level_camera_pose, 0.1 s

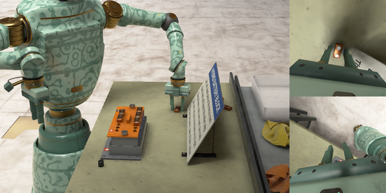R -382 657 1428, 0 100 1, -65 -1 76, 31. L 138 862 1954, -1 100 0, 96 1 -29, 38. Base. Camera 875, -1 38 93, 100 2 0
R405664607500600501435499576031 L535715739499600500596501471038 B500500500

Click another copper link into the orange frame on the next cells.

L535716738499600500596501471000
